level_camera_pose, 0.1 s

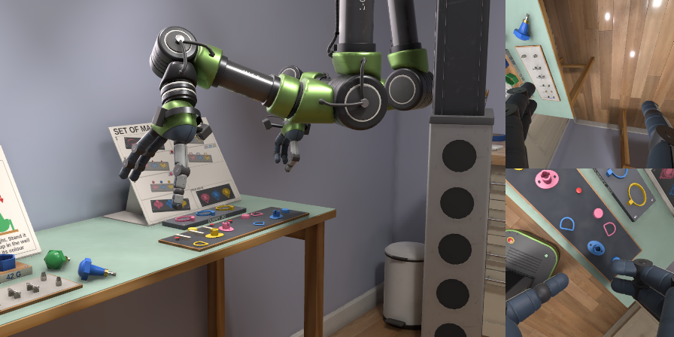R 85 283 1767, -20 97 16, -23 -21 95, 45, tips 0 -32 130, 12 31 130, -12 31 130. L -171 207 1096, -35 94 -6, 65 19 -73, 126, tips 0 75 145, 12 -74 147, -12 -74 147. Base. Camera 1264, 0 16 99, 100 0 0
R521571692480597516477479595045t500500500i500500500m500500500 L457552524465594494565519427126t500500500i500500500m500500500 B500500500

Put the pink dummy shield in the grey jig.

R521571691480597516477479595045i500499500m500499500 L457552524465593494565519427126 B532524556
